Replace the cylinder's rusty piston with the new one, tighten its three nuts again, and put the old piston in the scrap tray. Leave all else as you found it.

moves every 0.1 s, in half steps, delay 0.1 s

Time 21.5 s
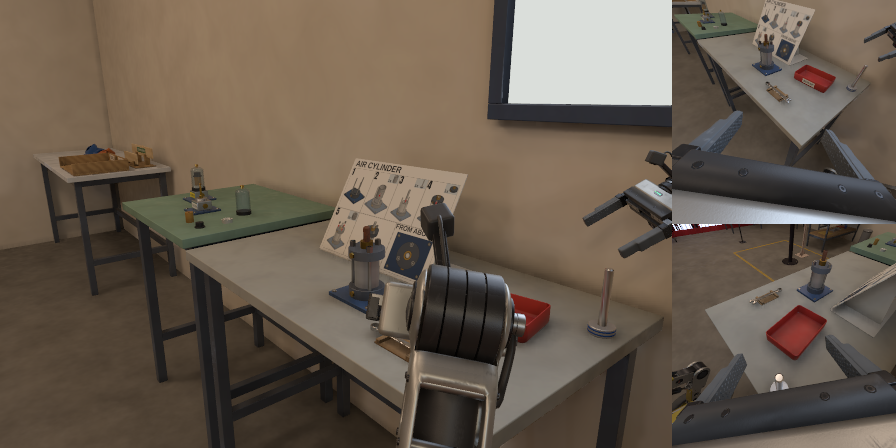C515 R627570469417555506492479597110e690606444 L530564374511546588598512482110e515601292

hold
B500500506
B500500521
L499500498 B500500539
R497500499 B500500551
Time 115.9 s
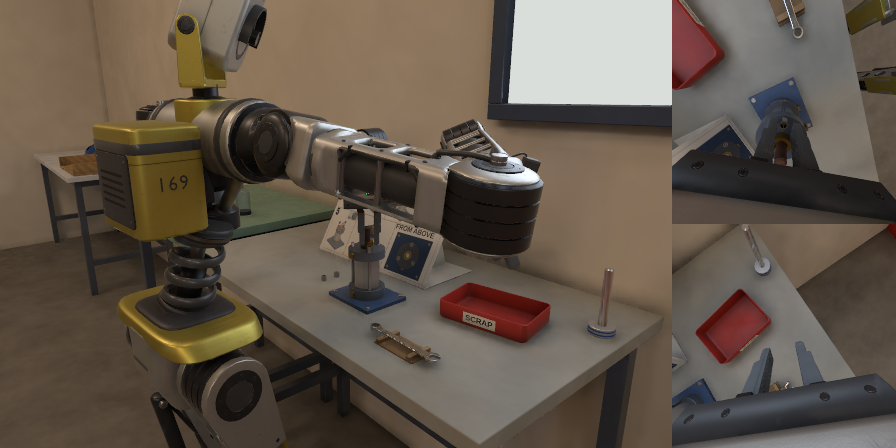C515 R574572443539591511528500404033e541529366 L521583506500600500401500511020e466528554

L500510500500570500500
L500512500500538500500
L500512500
hold
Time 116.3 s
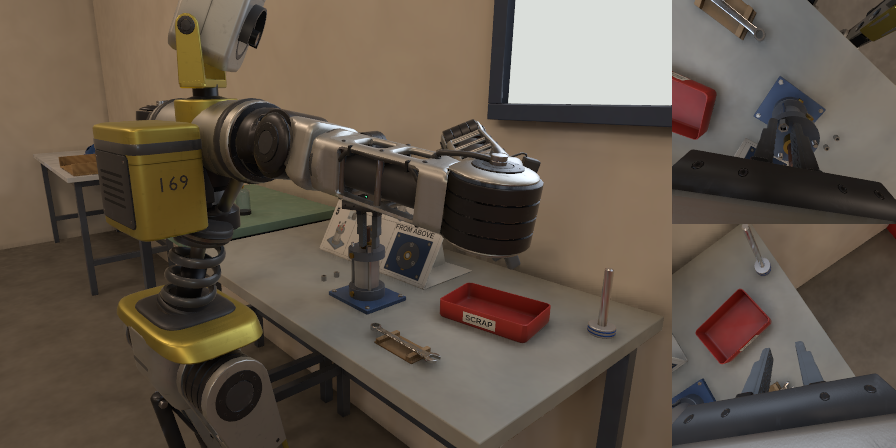C515 R574572443539591511528500404033e541529366 L521585506500600500414500551020e466528554

hold
hold
L500500500500500500480
hold
hold
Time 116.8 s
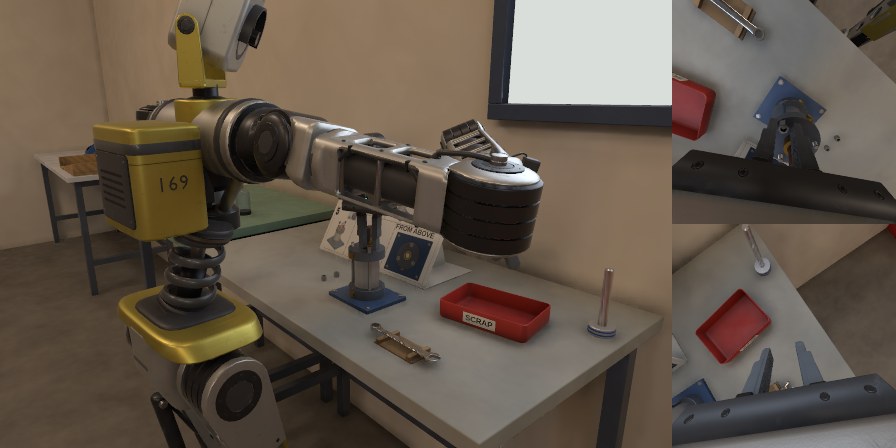C515 R574572443539591511528500404033e541529366 L521586506500600500414500552020e466529554

hold
L500502500500474500500
L500502500500426500500
L499502498500394500500
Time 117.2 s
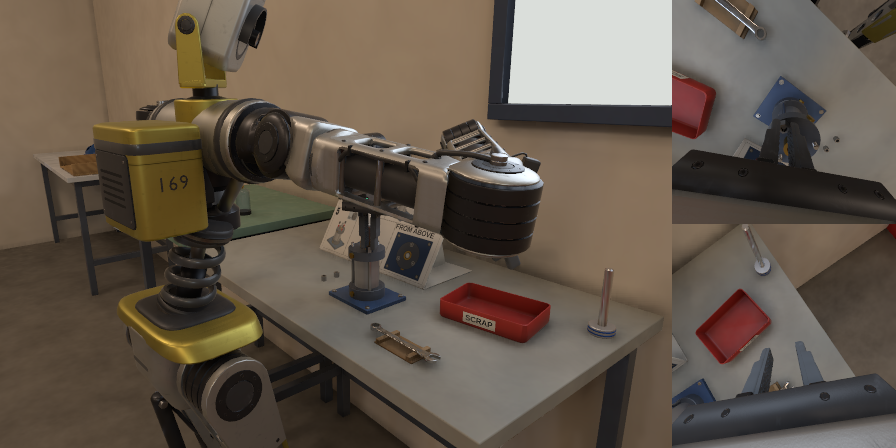C515 R574572443539591511528500404033e541529366 L521586506500600500413500550012e466529554

L499502498500384500500
L499502498500384500500
L499502498500384500500
L499502498500384500500
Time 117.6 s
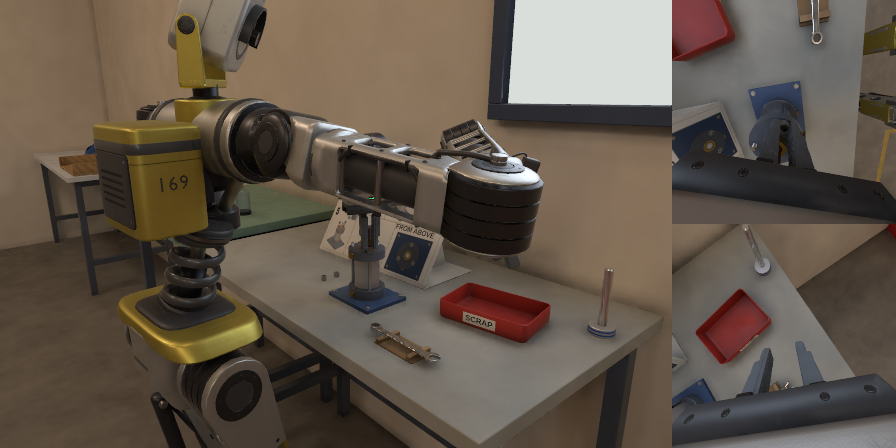C515 R574572443539591511528500404033e541529366 L521586506500600500403500475012e466530553

L499502498500382500500e498520496
L499502498500382500500
L499502498500384500500
L499502498500384500500
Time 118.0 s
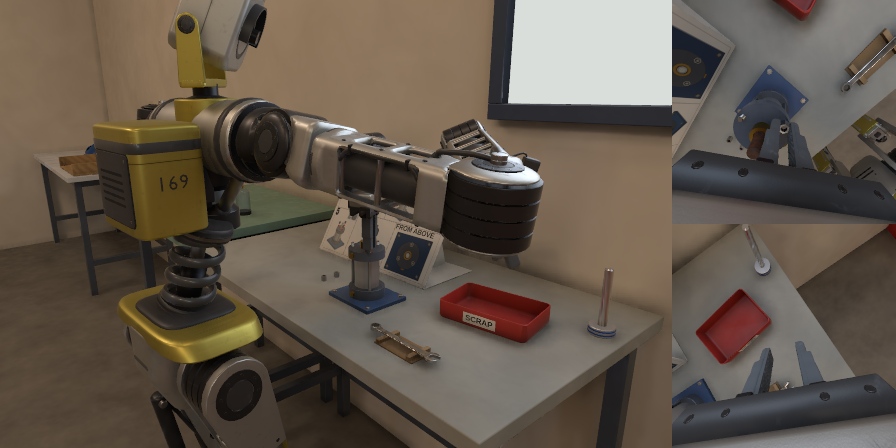C515 R574572443539591511528500404033e541529366 L521586506500600500467500406012e466534553

L499502498500382500500
L499502498500382500500
L499502498500384500500
L499502498500384500500
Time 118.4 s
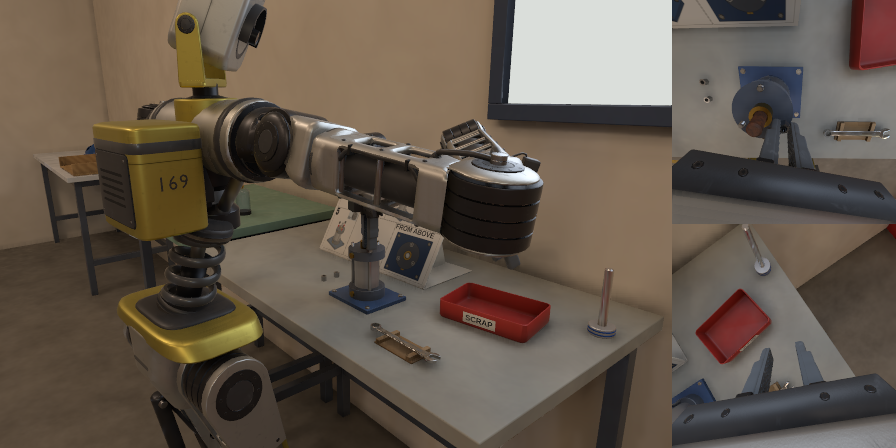C515 R574572443539591511528500404033e541529366 L521586506500600500551500414012e466537552

L499502498500382500500
L499502498500382500500
L499502498500382500500
L499502498500394500500
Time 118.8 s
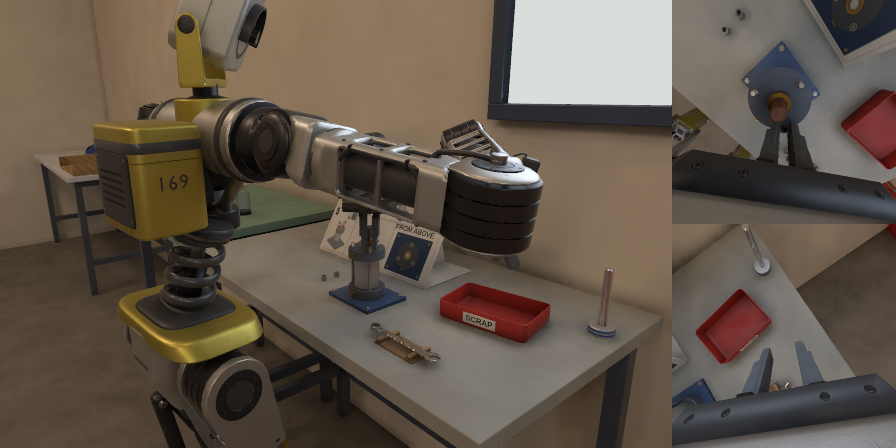C515 R574572443539591511528500404033e541529366 L521586506500600500596500473012e465540551

L499502498500414500500
L499502498500444500510
L499502498500474500508
hold
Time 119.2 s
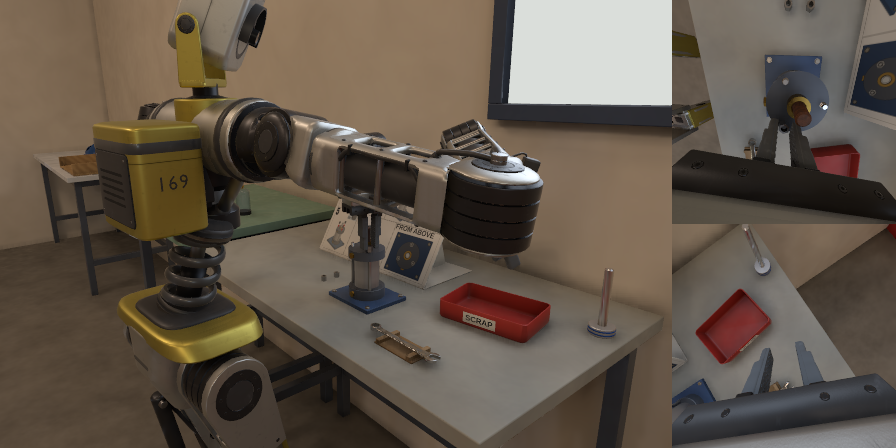C515 R574572443539591511528500404033e541529366 L521586506500600500589500546022e465543550

hold
L502496499500504500500
L500490500500512500500
L500486500500540500500
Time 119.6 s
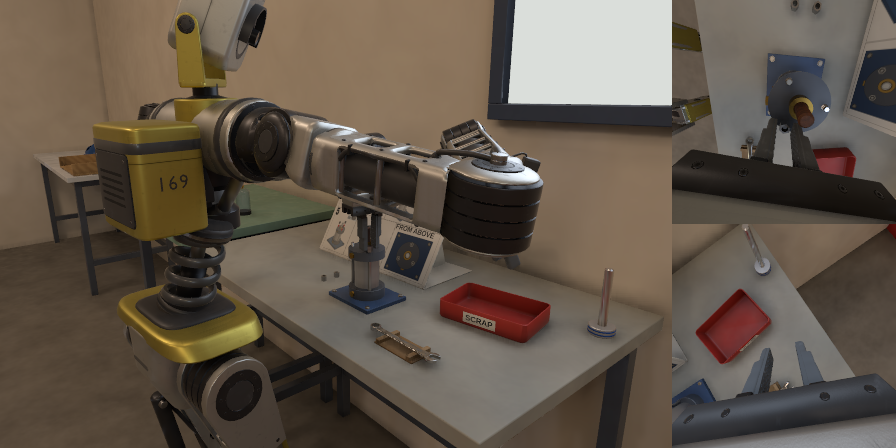C515 R574572443539591511528500404033e541529366 L521586506500600500587500548020e465543550

L500490500500578500500
L500496500500606500500
L501498502500614500500
L501498502498614501500
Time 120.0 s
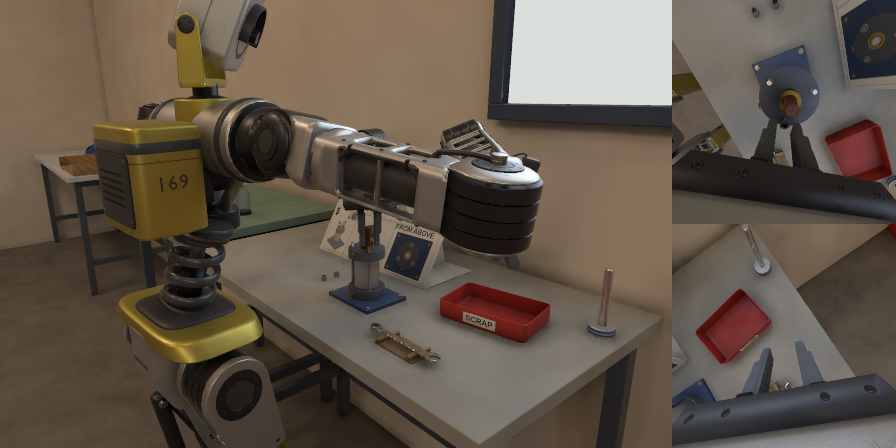C515 R574572443539591511528500404033e541529366 L521584506500600500600500498020e466540551

L500500500498614501500
L500500500500616500500
L500500500500616500500
L500500500500616500500
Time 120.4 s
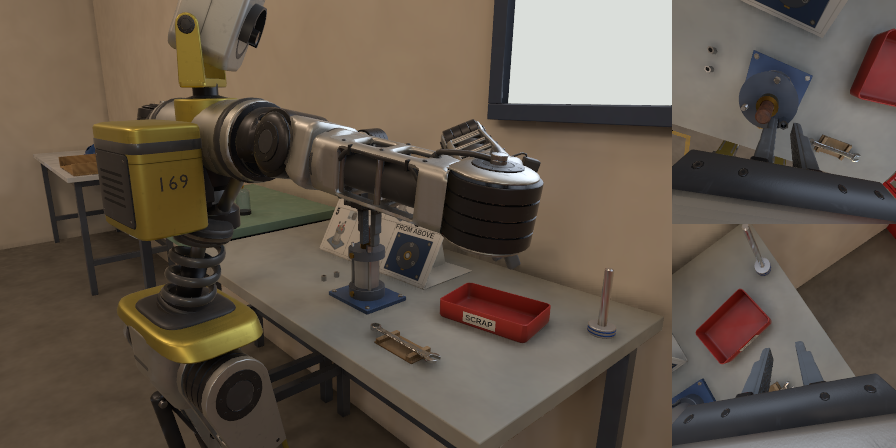C515 R574572443539591511528500404033e541529366 L521584506500600500564500423020e466536552

L500500500499616498500
L500500500500616500500e499494503
L500500500500614500500
L500500500500614500500
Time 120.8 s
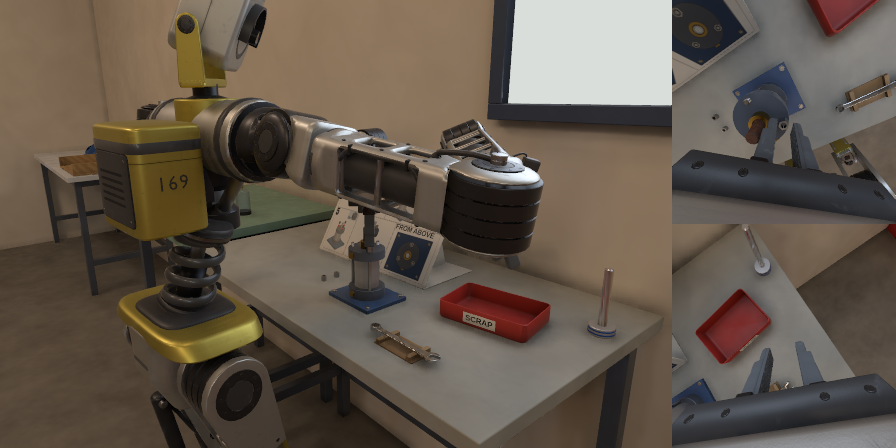C515 R574572443539591511528500404033e541529366 L521584506500600500493500400020e466533553

L500500500500616500500
L500500500500616500500
L500500500500616500500
L500500500498616501500
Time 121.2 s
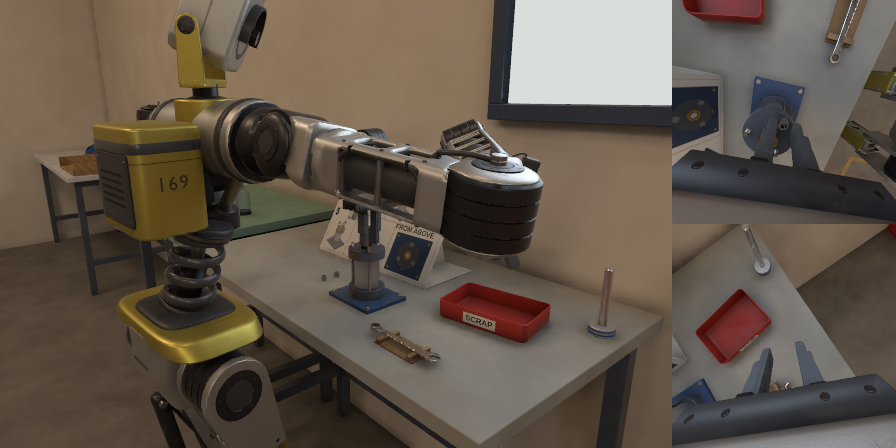C515 R574572443539591511528500404033e541529366 L521584506500600500414500449020e466531553

L500500500500614500500
L500502500500602500500
L500506500500582500500
L500510500500554500500
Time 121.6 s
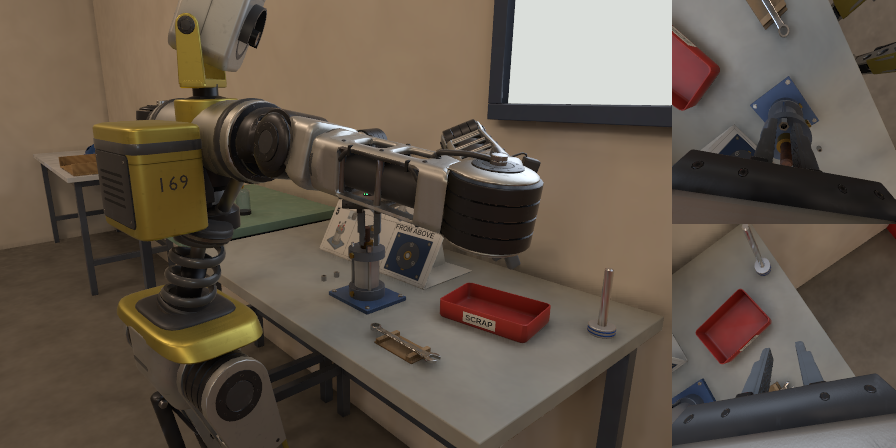C515 R574572443539591511528500404033e541529366 L521584506500600500402500521020e466529554

L500512500500524500500
L500510500
hold
hold
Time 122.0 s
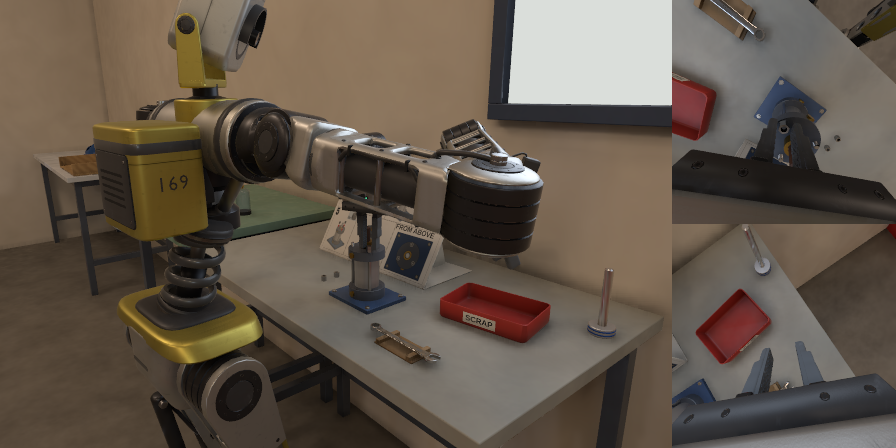C515 R574572443539591511528500404033e541529366 L521586506500600500414500552020e466529554

hold
L500500500500500500480
hold
hold
hold
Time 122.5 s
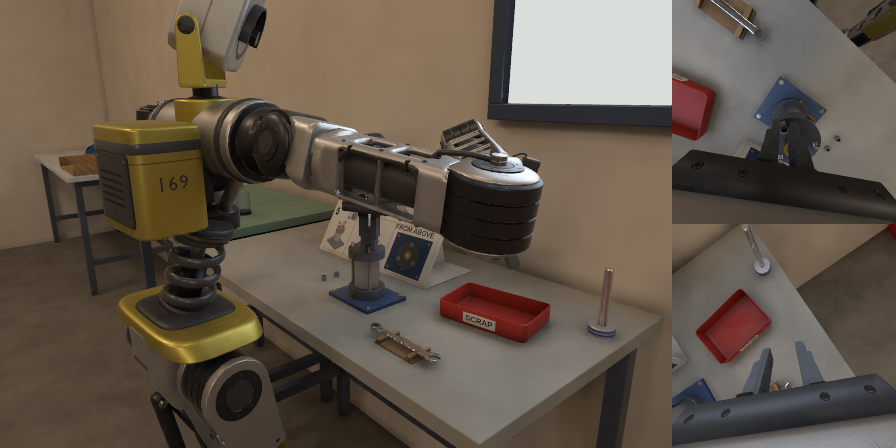C515 R574572443539591511528500404033e541529366 L521586506500600500414500551012e466529554

L500500500500474500500
L500500500500428500500
L500500500500394500500
L500500500500384500500
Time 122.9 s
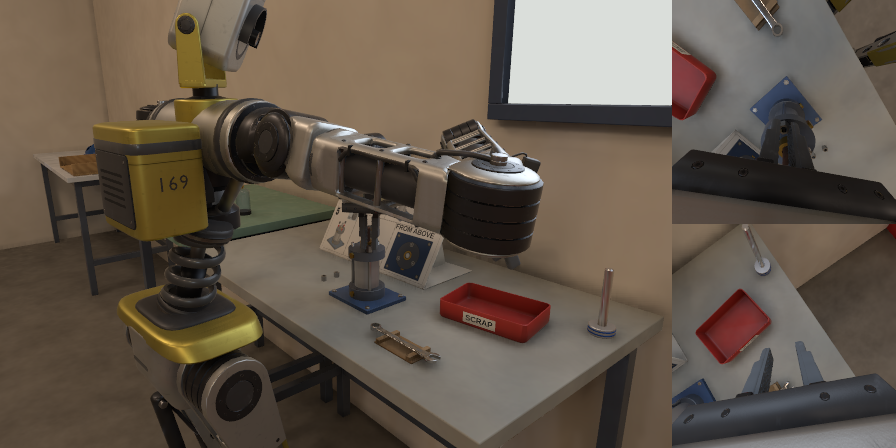C515 R574572443539591511528500404033e541529366 L521586506500600500402500519012e466530554

L500500500500384500500
L500500500500384500500
L500500500500382500500e500520496
L499500498500382500500
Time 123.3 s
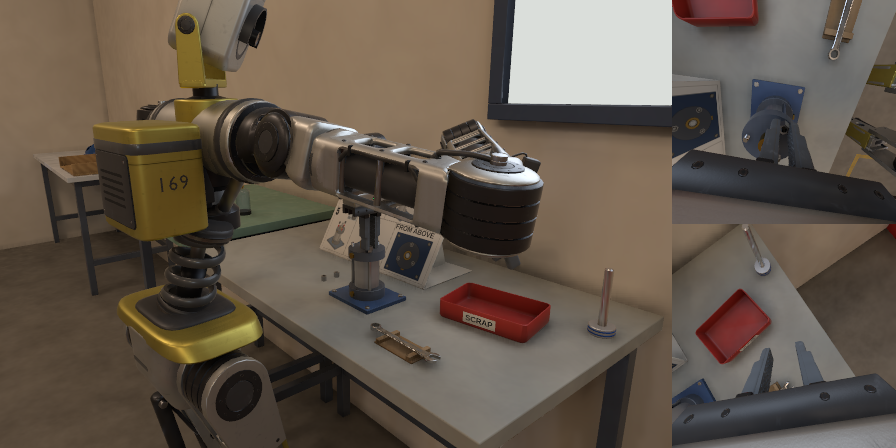C515 R574572443539591511528500404033e541529366 L521586506500600500423500437012e466532553

L499500498500384500500
L499500498500384500500
L499500498500384500500
L499500498500384500500
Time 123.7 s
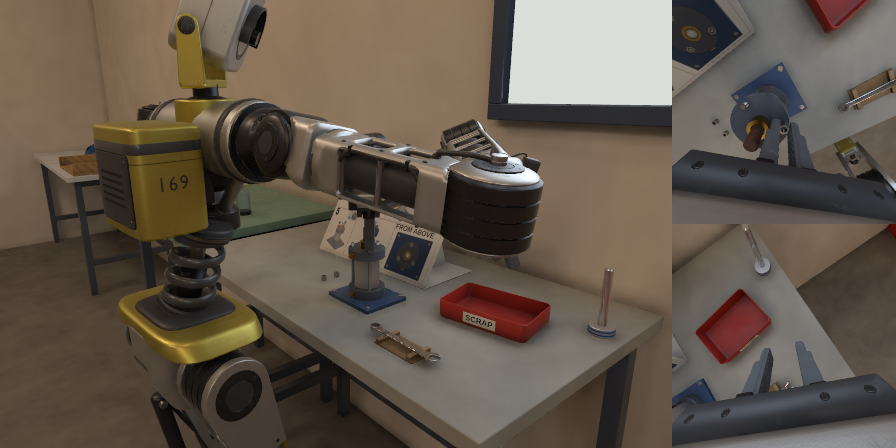C515 R574572443539591511528500404033e541529366 L521586506500600500499500400012e466536553

L499500498500384500500
L499500498500382500500
L499500498500382500500
L499500498500384500500
